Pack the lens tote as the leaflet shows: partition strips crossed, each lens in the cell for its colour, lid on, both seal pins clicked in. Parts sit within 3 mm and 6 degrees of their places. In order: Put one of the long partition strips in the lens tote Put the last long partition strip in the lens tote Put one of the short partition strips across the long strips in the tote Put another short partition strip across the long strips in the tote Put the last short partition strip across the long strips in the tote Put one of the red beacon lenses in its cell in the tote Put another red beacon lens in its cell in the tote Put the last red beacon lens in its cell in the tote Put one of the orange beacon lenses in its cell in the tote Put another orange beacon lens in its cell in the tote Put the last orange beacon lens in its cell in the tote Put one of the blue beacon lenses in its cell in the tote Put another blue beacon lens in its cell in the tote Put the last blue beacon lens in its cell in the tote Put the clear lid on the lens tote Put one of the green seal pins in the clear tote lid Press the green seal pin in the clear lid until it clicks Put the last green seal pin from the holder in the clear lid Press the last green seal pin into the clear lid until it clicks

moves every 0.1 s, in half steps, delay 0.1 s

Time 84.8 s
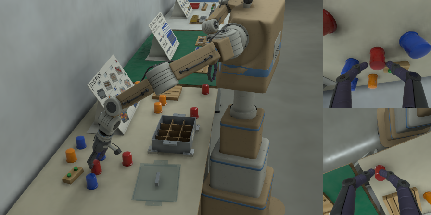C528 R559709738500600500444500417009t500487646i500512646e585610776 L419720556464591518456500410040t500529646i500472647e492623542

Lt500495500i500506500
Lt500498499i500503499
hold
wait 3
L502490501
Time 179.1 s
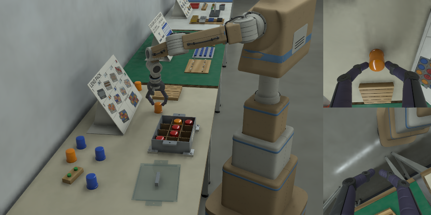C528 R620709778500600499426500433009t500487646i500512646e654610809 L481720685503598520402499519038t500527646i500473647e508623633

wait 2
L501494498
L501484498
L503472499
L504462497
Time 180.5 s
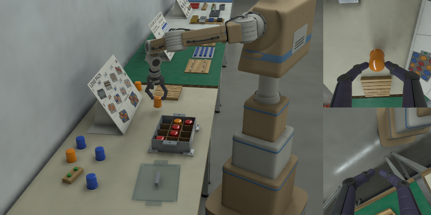C528 R620709778500600499426500433009t500487646i500512646e654610809 L481710685503598520402499518038t500527646i500473647e506616629

L507446438500480500500
L512462407499470502500
L513480387499464502500
L513492380499462502500
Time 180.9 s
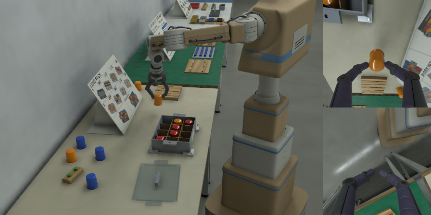C528 R620709778500600499426500433009t500487646i500512646e654610809 L482702668498598520400498499038t500527646i500473647e506612609

L513498380500462500500
L514498379500460500500
L514498381501460503500
L514498381501460503500
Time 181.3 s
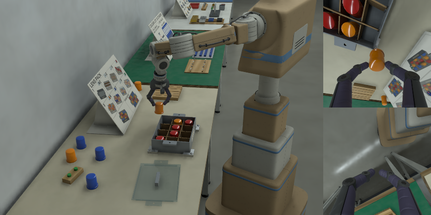C528 R620709777500600499426500433009t500487646i500512646e654610809 L484702644491598519404497472038t500527646i500473647e514611587

L513498383502462501500
L513498387502462501500
L511498400503466504500
L511498413503472504500
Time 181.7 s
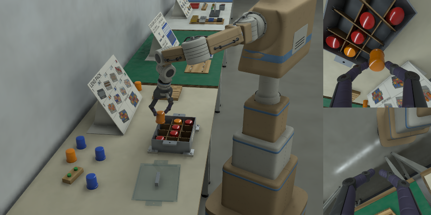C528 R620709777500600500426500433009t500487646i500512646e654610809 L486702621485597517415496447038t500527646i500473647e527610570

L509496435502480501500
L507496456502486501500
L504498475502490501500
L505498487
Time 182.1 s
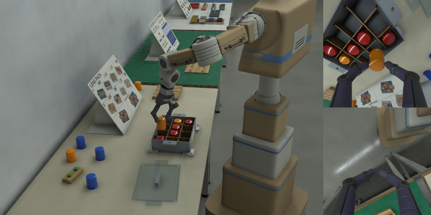C528 R620709777500600500426500433009t500487646i500512646e654610809 L487702610482597517422496438038t500527646i500473647e534608564

L502496496
hold
hold
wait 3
L503496504
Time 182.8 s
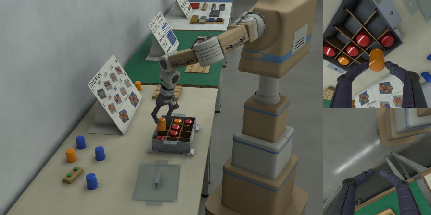C528 R620709777500600500426500433009t500487646i500512646e654610809 L487702610482597517422496437038t500527646i500473647e534608564

hold
hold
hold
L508510497503500506500
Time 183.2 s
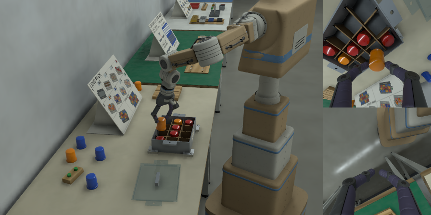C528 R620709777500600500426500433009t500487646i500512646e654610809 L487702610482597517422496437038t500527646i500473647e534608564

L511524497508500511500
L511546497
L506562497
L501560498
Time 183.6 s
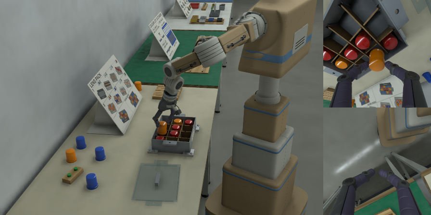C528 R620709777500600500426500433009t500487646i500512646e654610809 L488711610477595520422495437038t500527646i500473647e534609564

L497546501
L498524499
L503512499
hold
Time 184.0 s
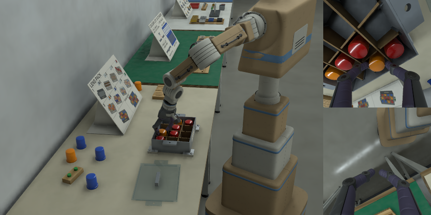C528 R620709777500600500426500433009t500487646i500512646e654610809 L488718610477595520422495437037t500527646i500473646e531611567

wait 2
Lt500499500
hold
Lt500501500i500499500
Lt500503500i500497500
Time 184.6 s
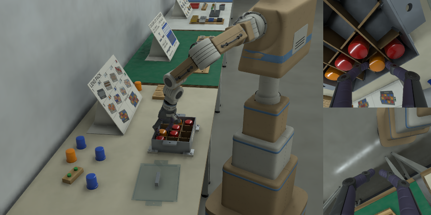C528 R620709777500600500426500433009t500487646i500512646e654610809 L488718610477595520422495437037t500527646i500474646e531611567

hold
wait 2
Li500496501
Lt500503500i500495501
Lt500504500
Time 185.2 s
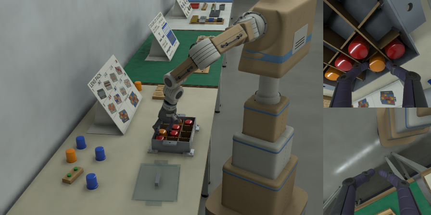C528 R620709777500600500426500433009t500487646i500512646e654610809 L488718610477595520422495437038t500528645i500474646e531611567

L503494499i500494501
L503470499t500504501i500494501
L501444498i500494501
L500430500t500501500i500499500
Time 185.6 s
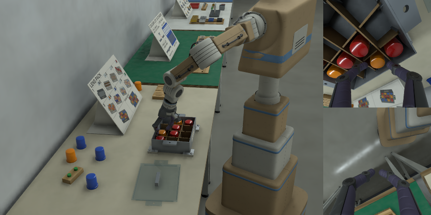C528 R620709777500600500426500433009t500487646i500512646e654610809 L488712610477595520422495437047t500532646i500468647e533610565

L502432501t500499500i500501500
L504444502i500502500
Re499500497 L502460501e514502491
L502476501t500499500e507504495
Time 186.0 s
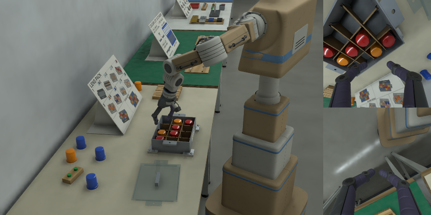C528 R620709777500600500426500433009t500487646i500512646e654610809 L488702610477595520422494437045t500531646i500469647e537608562

hold
hold
hold
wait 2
B503502492
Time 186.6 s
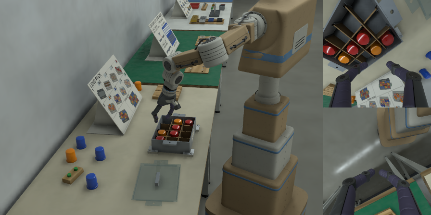C528 R620709777500600500426500433009t500487646i500512646e654610809 L488701610477595520422495437044t500531646i500470647e538608561

B508505477
B515510460
B520513446
B524516434
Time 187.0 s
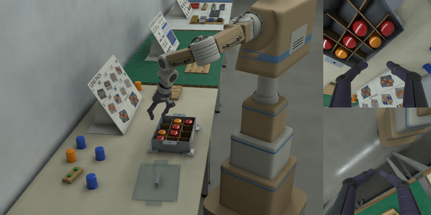C528 R624709778500600499421500439009t500487646i500512646e661610805 L478700621479595522418494444044t500531646i500470647e520608571

B526517429
B527517429
B526516430
B522514439
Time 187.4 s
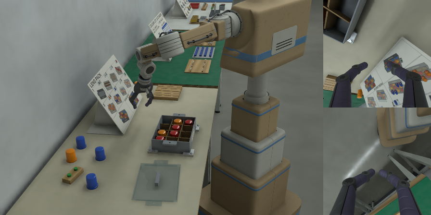C528 R630709777500600500411500455009t500487646i500512646e673610796 L457701652484595526408495461044t500531646i500470647e489608595

B518512451
B512508468
hold
hold
